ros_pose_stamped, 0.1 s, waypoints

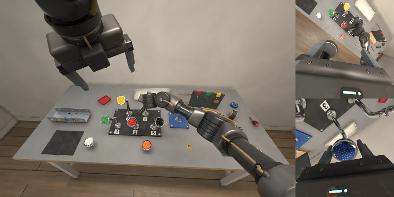R 703 41 251, 69 13 -71, 18 92 34, 74. L 377 112 670, 38 0 -93, 44 -88 18, 110. Base. Head 3 45. Camera 132 4 838, 71 3 -70, 5 -100 0
right_pose: {position: {x: 0.7034, y: 0.0407, z: 0.2506}, orientation: {x: 0.147, y: 0.914, z: 0.128, w: 0.356}}
right_gripper: {position: 0.0738}
left_pose: {position: {x: 0.3771, y: 0.1123, z: 0.6702}, orientation: {x: 0.951, y: 0.242, z: 0.185, w: 0.048}}
left_gripper: {position: 0.1100}
base: {forward: 0.0000, left: 0.0000, turn_left: 0.000}
head: {pan: 0.048, tilt: 0.778}

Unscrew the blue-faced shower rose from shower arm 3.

right_pose: {position: {x: 0.7026, y: 0.0409, z: 0.2507}, orientation: {x: 0.567, y: 0.730, z: 0.285, w: 0.254}}
left_pose: {position: {x: 0.3767, y: 0.1116, z: 0.6694}, orientation: {x: 0.952, y: 0.241, z: 0.180, w: 0.047}}
base: {forward: -0.0001, left: 0.0000, turn_left: 0.000}
head: {pan: 0.047, tilt: 0.774}
